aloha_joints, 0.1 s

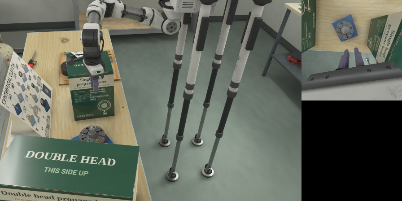R joints -4 107 -90 84 -73 91 66, 625 419 313, 0 1 -100, 37 -93 -1, 18. Torso joints 676. Base. Camera 556 1378 1035, -14 -76 -64, -99 13 6
[-0.067, 1.876, -1.573, 1.467, -1.266, 1.590, 1.158, 0.16, 0.676, 0.000, 0.000, 0.000]

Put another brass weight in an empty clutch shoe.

[0.061, 1.903, -1.503, 1.577, -1.232, 1.632, 1.202, 0.16, 0.678, 0.000, 0.000, 0.000]
